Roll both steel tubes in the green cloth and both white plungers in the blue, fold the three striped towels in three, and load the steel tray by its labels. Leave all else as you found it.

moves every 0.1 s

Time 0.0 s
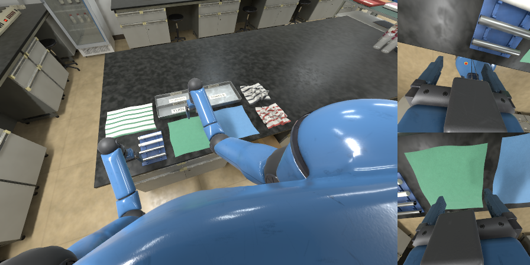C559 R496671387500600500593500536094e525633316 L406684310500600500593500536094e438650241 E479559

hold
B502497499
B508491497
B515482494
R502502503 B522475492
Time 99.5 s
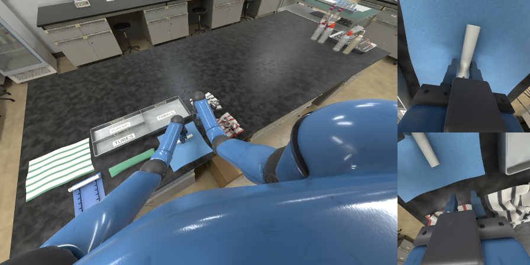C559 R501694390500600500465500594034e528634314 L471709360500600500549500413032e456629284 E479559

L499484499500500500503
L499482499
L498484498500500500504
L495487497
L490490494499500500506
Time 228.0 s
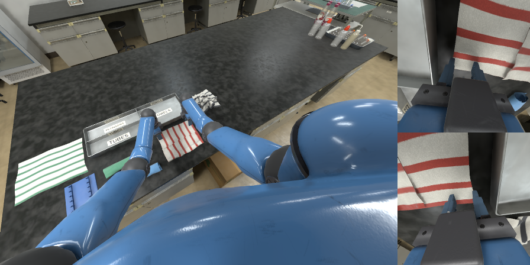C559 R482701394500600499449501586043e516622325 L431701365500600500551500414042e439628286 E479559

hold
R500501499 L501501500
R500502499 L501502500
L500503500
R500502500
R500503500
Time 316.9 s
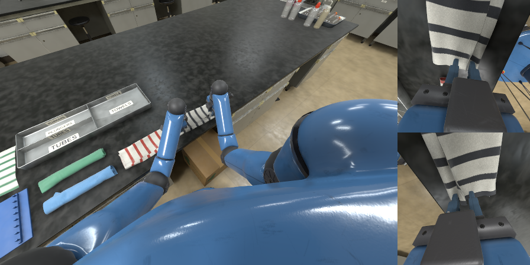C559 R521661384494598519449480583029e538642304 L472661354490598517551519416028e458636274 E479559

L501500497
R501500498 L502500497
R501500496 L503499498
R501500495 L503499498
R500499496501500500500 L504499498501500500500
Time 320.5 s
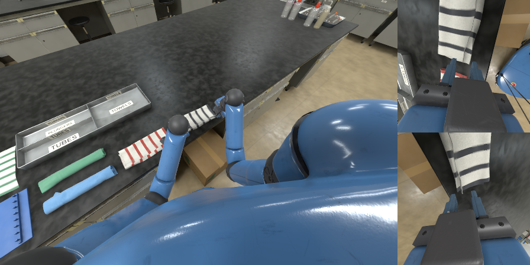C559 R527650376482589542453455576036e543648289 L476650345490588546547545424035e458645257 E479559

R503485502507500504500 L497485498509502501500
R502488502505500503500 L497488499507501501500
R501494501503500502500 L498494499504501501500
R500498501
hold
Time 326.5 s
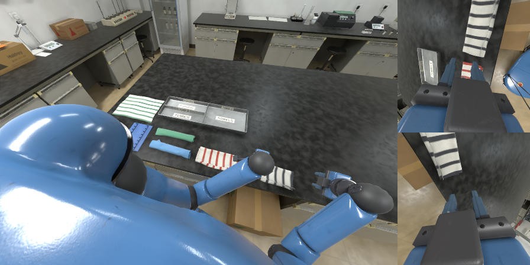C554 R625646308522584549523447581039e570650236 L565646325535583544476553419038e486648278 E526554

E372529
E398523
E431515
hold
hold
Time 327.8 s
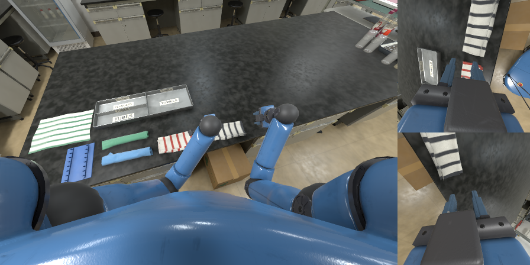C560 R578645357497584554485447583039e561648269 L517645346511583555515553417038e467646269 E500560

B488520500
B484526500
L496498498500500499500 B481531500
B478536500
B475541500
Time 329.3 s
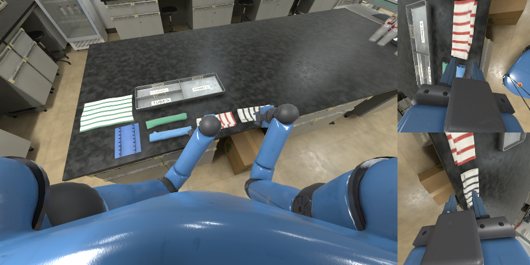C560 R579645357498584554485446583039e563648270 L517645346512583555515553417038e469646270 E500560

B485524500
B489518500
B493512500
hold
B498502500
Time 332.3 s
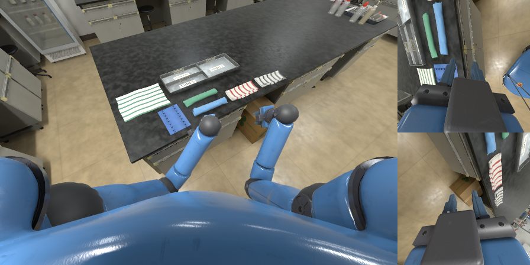C560 R579645357497584554485447583039e564648271 L517645346512583555515553417038e470646270 E500560

B474547483
B475545484
B477543485
B478541486
B479538487
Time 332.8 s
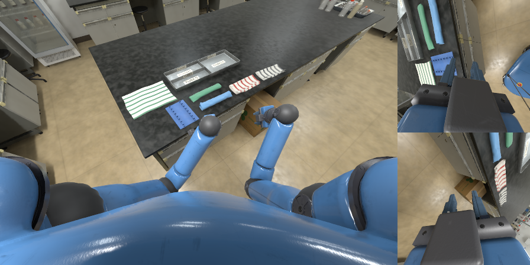C560 R579645357498584554485446583039e563648270 L517645346512583555515553417038e469646270 E500560

B480535487
B482532488
B484529490
B486525491
B488521492
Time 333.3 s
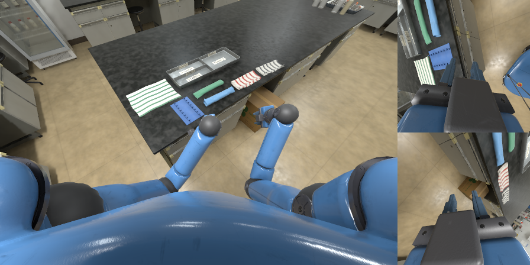C560 R579645357498584554485446583039e563648270 L517645346512583555515553417038e468646270 E500560

B490518494
B492514496
B495510496
B497506497
B498503499
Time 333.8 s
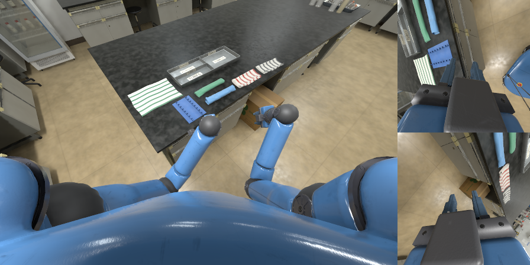C560 R579645357498584554485446583039e562648269 L517645346512583555515553417038e467646269 E500560

B499504498
B499508495
B498515491
B496521487
B496527484
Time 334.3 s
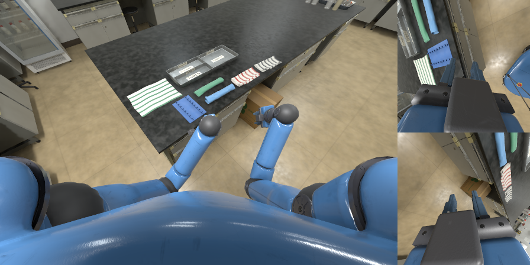C560 R578645357497584554485447583039e562648269 L517645346511583555515553417038e468646269 E500560

B495533481
B495538477
B494542473
B494546471
B493550469
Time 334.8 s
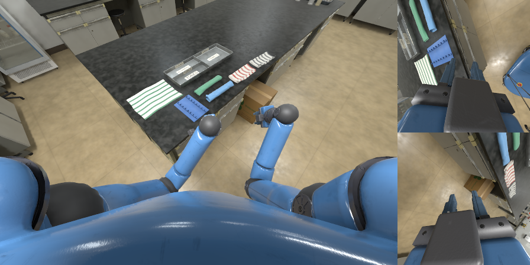C560 R578645357497584554485447583039e563648270 L517645346511583555515553417038e469646269 E500560

B493553467
B492556466
B492558464
B492560463
B493561462
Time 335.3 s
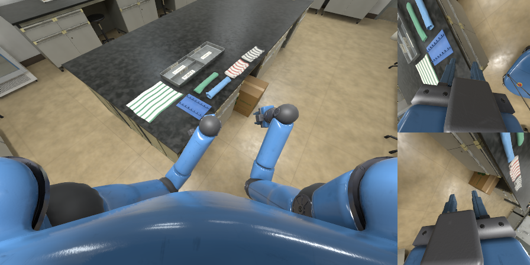C560 R578645357497584554485446583039e564648270 L517645346512583555515553417038e470646269 E500560

B492562462
B492562461
B492561462
B493560463
B492558465
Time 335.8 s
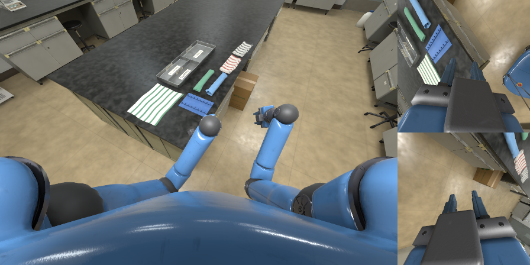C560 R579645357497584554485446583039e564648270 L517645346512583555515553417038e470646269 E500560

B493555466
B493551468
B494548470
B494544472
B494540475
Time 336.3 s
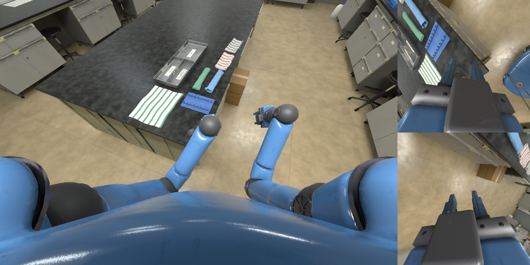C560 R579645357498584554485446583039e563648270 L517645346512583555515553417038e469646269 E500560

B494535478
B495530482
B497524485
B498518489
B498512493
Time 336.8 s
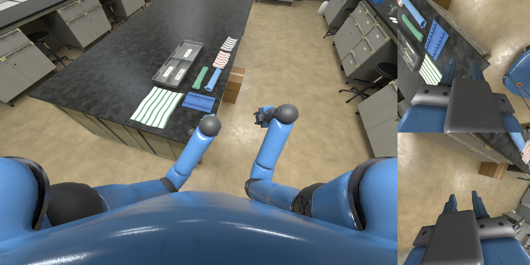C560 R579645357498584554485446583039e562648269 L517645346512583555515553417038e468646269 E500560

B499506496
B500503498
B502507498
B504515495
B506523492
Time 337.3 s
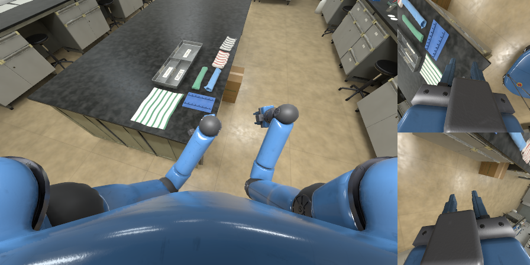C560 R578645357497584554485446583039e561648269 L516645346511583555515553417038e466646269 E500560

B508530490
B510537488
B512543486
B513548484
B515552482
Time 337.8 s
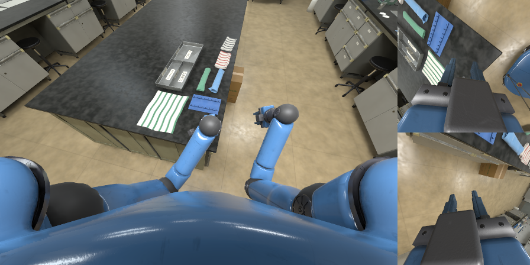C560 R578645357497584554485446583039e563648269 L517645346511583555515553417038e469646268 E500560

B516556480
B517561479
B518564478
B519566477
B520567476
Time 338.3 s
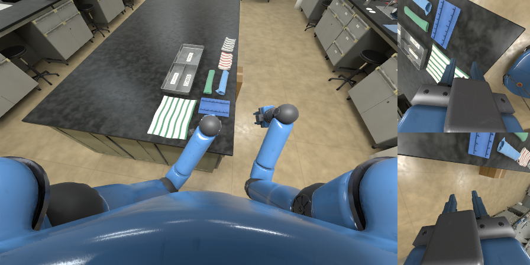C560 R579645357497584554485446583039e565648269 L517645346512583555515553417038e471646268 E500560

B520568476
B519568477
B519567477
B518565477
B518562479
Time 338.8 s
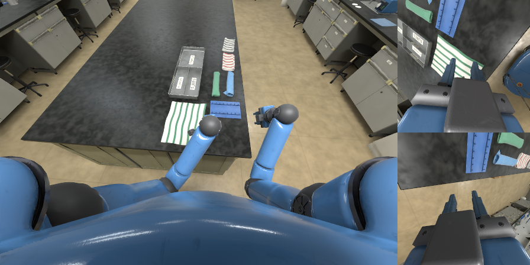C560 R579645357498584554485447583039e565648268 L517645346512583555515553417038e471646268 E500560

B517559480
B516555481
B514550482
B512545484
B510539487
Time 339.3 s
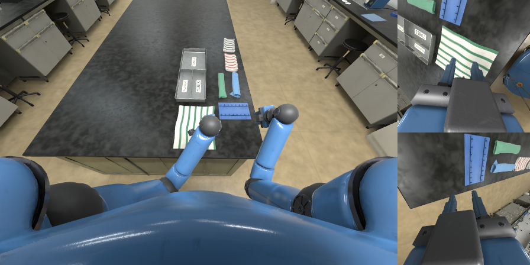C560 R579645357498584554485447583039e564648268 L517645346512583555515553417038e470646268 E500560

B509533489
B507526491
B505519493
B503512496
hold
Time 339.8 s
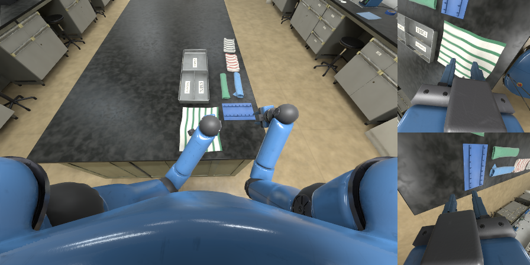C560 R579645357498584554485447583039e562648268 L517645346512583555515553417038e468646268 E500560

hold
hold
R494507492498502501500 L490507498498503502500 B500501500
R485515485496504501500 L476515496495506504500
R478520480494505502500 L467520495493507505500
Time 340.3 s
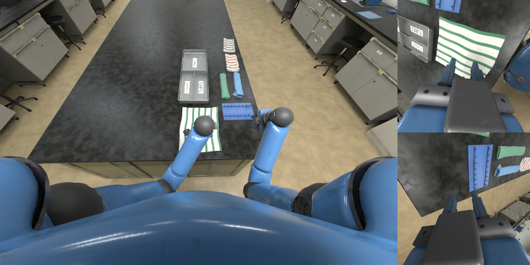C560 R574649353498586550489450586039e559649265 L510649345511586550508549413038e464647267 E500560

R476522478493506502500 L464522494493508506500
R476525477493506502500 L465525493492508506500
R476526477492506502500 L466527493491507506500
R474527478492505502500 L466527494491506506500
R473528480491504502500 L467527494491506505500
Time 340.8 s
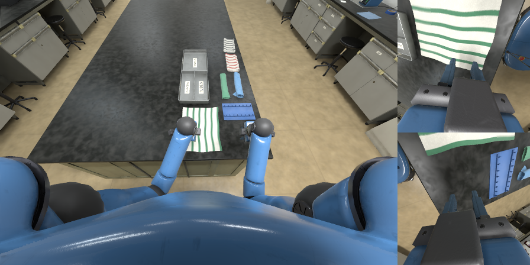C560 R560664341500593537500463593039e554651252 L491663342508594534491535407038e454649262 E500560

R473526484491503501500 L471526494491505504500
R474525488491502501500 L476525495491502503500
R475525492491501501500 L481525495491500502500
R475525495491500500500 L486524495492498502500
R475524496491499500500 L488524494492496502500
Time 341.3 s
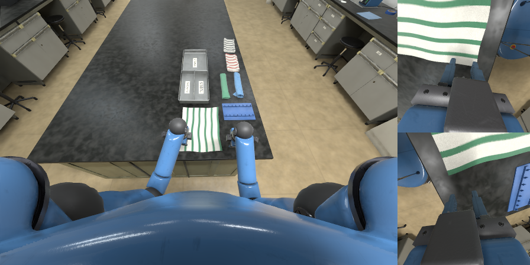C560 R546678336500598521503479598039e554651250 L480677339504598518488518402038e451650259 E500560

R474525497490499500500 L488525493491495501500
R475523498490498500500 L490524492491494501500
R477521499490498500500 L491521493492494502500
R482517499492499501500 L494517494494494502500
R487512499494499501500 L496512495495495501500
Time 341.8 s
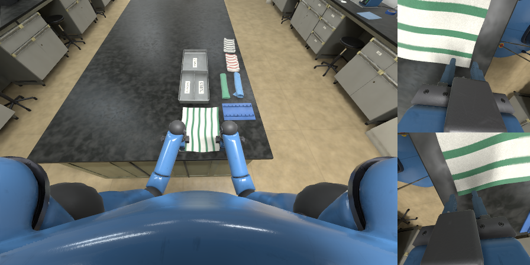C560 R535689335500600504500496600039e552650256 L476689335500600504499504400038e451650259 E500560

R493506500497499500500 L498507497
hold
R500500499
hold
R500500500
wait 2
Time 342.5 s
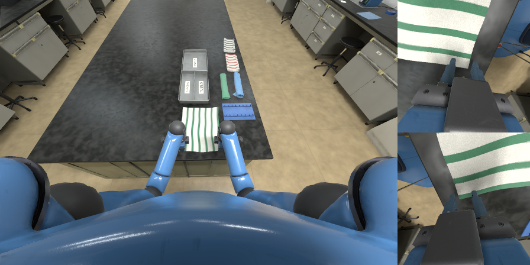C560 R533690335500600502500498600039e551650258 L475690335500600502500502400038e450650260 E500560

L501500501
hold
hold
hold
R500502500 L499501500
R499504499 L499503499
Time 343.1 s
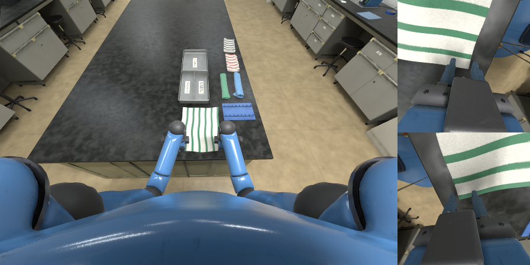C560 R533691335500600502500498600039e551650258 L475691335500600502500502400038e450650260 E500560

R499505499 L499505499
R499506499 L499506499
R499506499 L499507499
R499506499 L499507499
R499505500 L499505499
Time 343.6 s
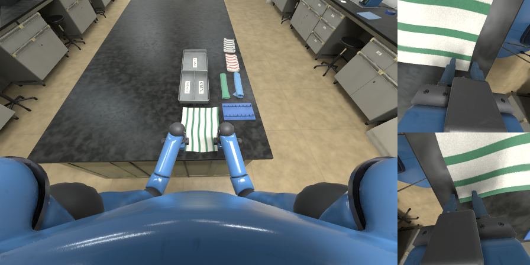C560 R533694334500600502500498600039e551650257 L475694335500600502500502400038e450650259 E500560

R500504500 L500504500
L500502500
hold
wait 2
R499501500 L500501500
hold
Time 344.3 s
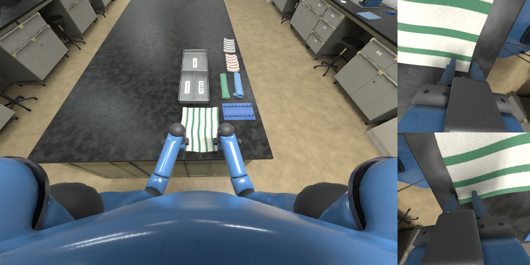C560 R533695335500600502500498600039e551650257 L475695335500600502500502400038e450650258 E500560

R500500500 L500502500
hold
R500501500 L500501499
L500502499
R500501500
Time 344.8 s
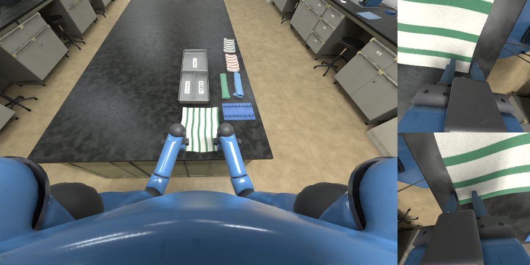C560 R533696335500600502500498600039e551650257 L475696335500600503500503400038e450650258 E500560

R500501499500500500494 L500501499499500500494
R500501498 L500501498
R500501497500500500489 L500502498500500500489
R500501497 L500502497
R500501497499500500494 L500501496499500500494
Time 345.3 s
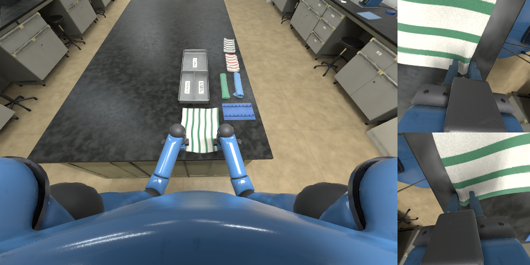C560 R533696334500600503500497600028e552651256 L475696334500600503500503400028e450650258 E500560

R500501497 L500501496
R500502497500500500495 L500502497499500500494
R500501496 L500502497
R500501496499500500494 L500501496500500500495
R500502497 L500501496
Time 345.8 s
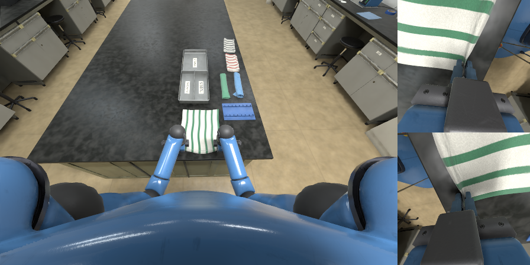C560 R533696332500600503499497600011e552651255 L475696332500600503500503400011e449651256 E500560

R500502497500500500497 L500502497499500500497
R500502496 L500502497
R501502496499500500495 L500502497500500500495
R501502497 L500502497
R500502498 L500502497
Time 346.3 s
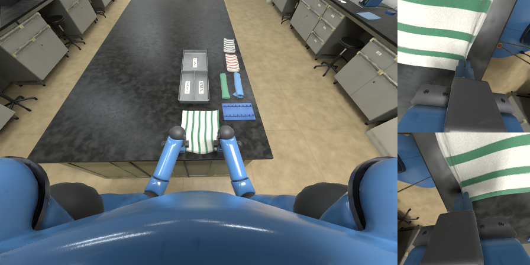C560 R533696331500600502499498600003e552651254 L475696331500600503500503400003e449651255 E500560

hold
hold
R501501499
hold
R500502499
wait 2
R500498499 L499498499
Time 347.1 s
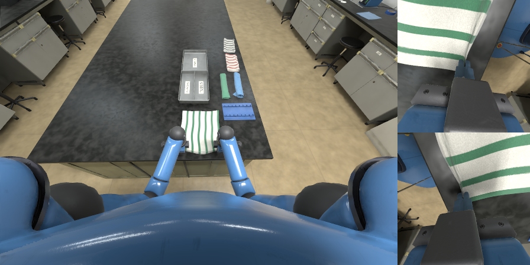C560 R533696331500600502499498600003e552651253 L475696331500600503500503400003e449651255 E500560

R500494499500500500500 L499495499
R499490499501500500500 L500490499500499500500
R499488497 L500487498
R500487497502501500500 L500486497501500500500
R500487497 L500487496502500499500
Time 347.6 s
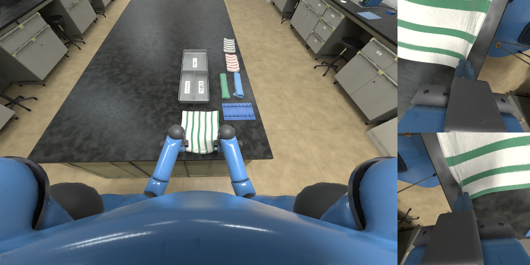C560 R532690330500600504500496600003e552651252 L475690330500600503501503400003e449651254 E500560

R499486495502500501500 L500487495502500499500
R499486494503500500500 L499487494503500500500
R500486492505500500500 L500486491504500500500
R500486490506500500500 L501485489505500500500
R500486489506500500500 L500486489506500500500
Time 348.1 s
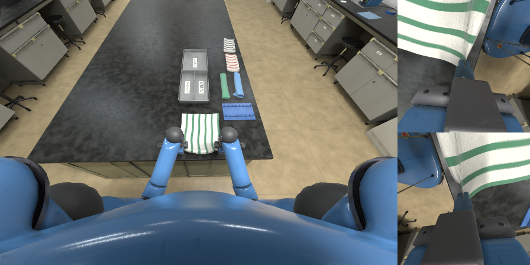C560 R532683326500599512500488599003e554651247 L475683325501599510501510401003e447651249 E500560

R500486490505500500500 L500487491506500500500
R500488494504500500500 L500488494504500500500
R500489497503500500500 L500489497503500500500
R500490499503500500500 L500490499502500500500
R500490499 L500490499502500500500
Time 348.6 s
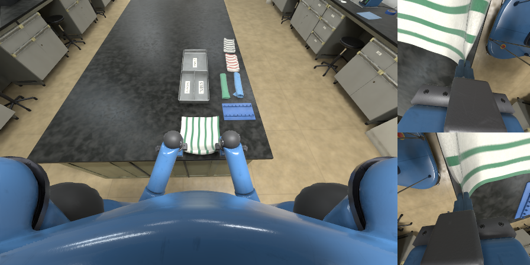C560 R532676323500598519500481598003e555651242 L475676323501598518501518402003e445651245 E500560

R500492499501500500500 L500492499
R500494500501500500500 L500494499501500501500
R500497500
hold
hold
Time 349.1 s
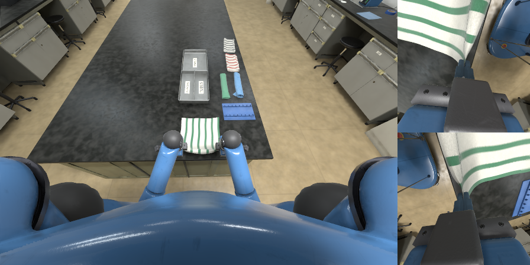C560 R532673323500598520500480598003e555651242 L475674322500598520501520402003e445651245 E500560

R500500504 L500499504
R500500509 L500499509
R500500512 L500500513
R499500514499500500500 L500501515499500500500
R499500516 L500501516
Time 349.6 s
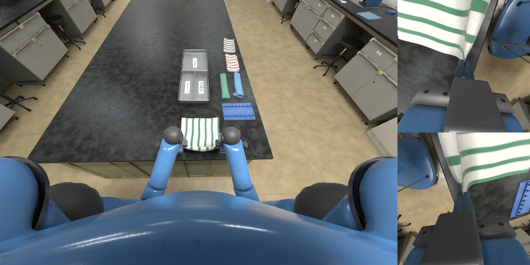C560 R532673327500598520500480598003e554651247 L475674327500598519501519402003e447651250 E500560

R500501517498500500500 L500500516498500500500
R500501517498500500500 L500501516498500500500
R500502517498500500500 L500502517498500500500
R500505517497500500500 L500505518497500500500
R500507518496500500500 L500507519496500500500
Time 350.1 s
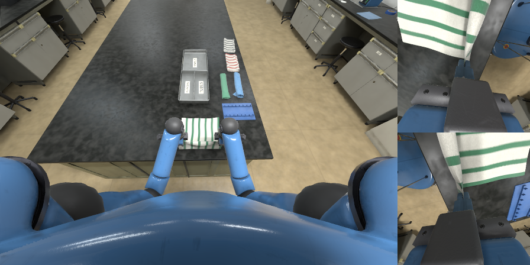C560 R532675337500599515500485599003e551650258 L475675337500599514501514401003e451650260 E500560

R500510519496500500500 L500509519496500500500
R500511518495500500500 L500511518495500500500
R499511516495500500500 L500512516495500499500
R500512515495500500500 L500512515496500499500
R500514514495500500500 L500513513495500500500
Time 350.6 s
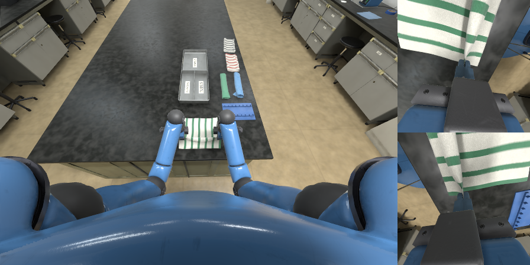C560 R532681346500600505500495600003e549648269 L475681346501600505501505400003e453648270 E500560

R500514513495500500500 L500514512495500500500
R500514512496500500500 L500515512495500500500
R500514510496500500500 L500514511496500500500
R500512508497500500500 L500512508497500500500
R500509506498500500500 L500509506498500500500
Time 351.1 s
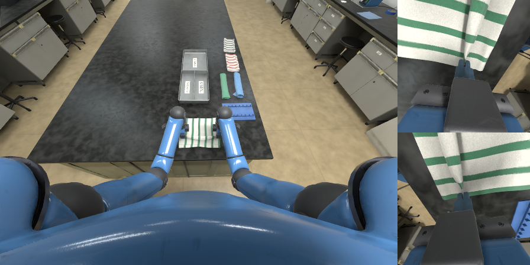C560 R532689352500600497500503600003e548645277 L475689352500600496501496400003e454645278 E500560

R500508504 L500507505
R500507504499500500500 L500506504499500500500
R500505503 L500506502
R500503502499500500500 L500504502
hold
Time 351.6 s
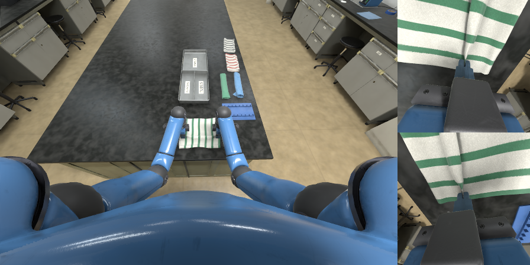C560 R532693355500600495500505600003e547644280 L475693354500600495501495400003e455644281 E500560

hold
L500499499499500500500
hold
L500500500
hold
hold
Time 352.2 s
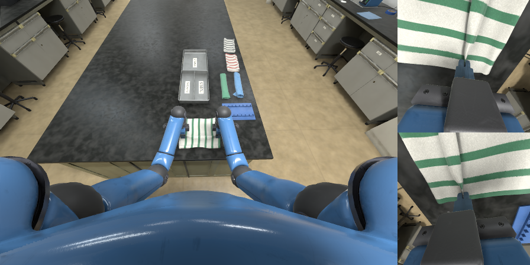C560 R532693355500600495500505600003e547644280 L475693354500600494501494400003e455644281 E500560

R500500500501500500510 L500500500501500500510
R500501501502500500507 L500500501502500500507
R500501501502500500500 L500501501503500500500
R500501502503500500511 L500501502503500500511
R500501503 L500501502502500500500
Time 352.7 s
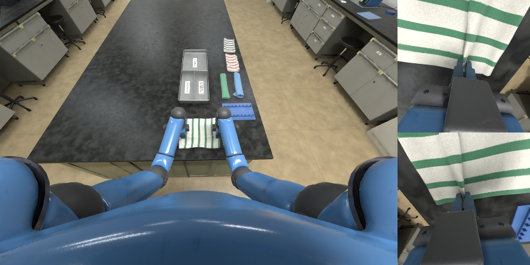C560 R532693355500600499500501600009e548645278 L475693355500600498501498400009e455645280 E500560

R500501502502500500511 L500501502502500500511
R500500503 L500501502
R499500502501500500507 L500500502501500500513
R499500503 L500500503
R499500503501500500506 L500500503501500500506
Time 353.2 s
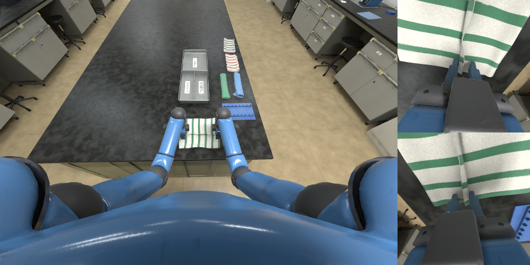C560 R532694357500600501500499600033e547645279 L475694357500600500501500400033e455645280 E500560

R499500504 L501500504
R499500503500500500503 L501500504500500500503
R500500504 L501500504
R500500504 L501500503
R499500503 L501500503
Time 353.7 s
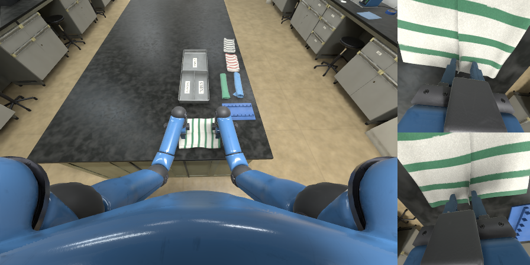C560 R531694359500600501500499600036e547644280 L475694359500600500501500400036e455644281 E500560

R498499503 L501499504
R498499504 L502499504
R498499504 L502499504
R498499503 L501499503
R499499502 L501499502
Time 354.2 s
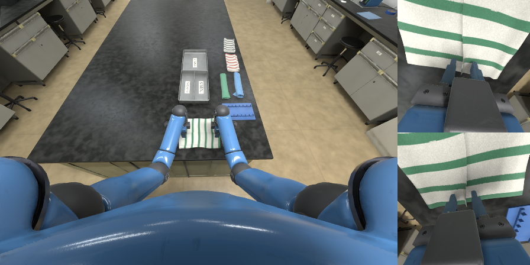C560 R530693361500600501500499600036e546643282 L476694361500600500501500400036e456643283 E500560

hold
R500500500
L500500500
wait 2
R500500503 L500499503
R500499506 L500499506
